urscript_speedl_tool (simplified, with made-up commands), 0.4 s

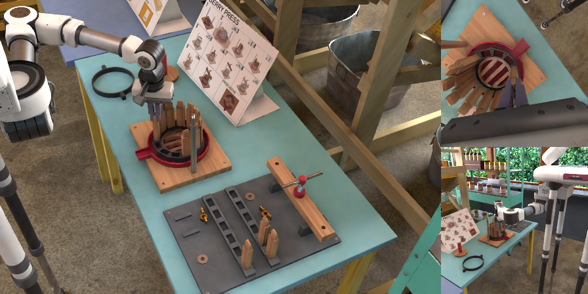R -166 1007 1069, 0 100 0, -100 0 9, 6. Base. Camera 1135, 2 73 69, 100 -3 0

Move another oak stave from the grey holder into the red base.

speedl(in_tool([0.000, 0.000, 0.000, 0.00, 0.00, 0.00]), a=5)
rq_move(206)
set_base([0.000, 0.000, 0.000])
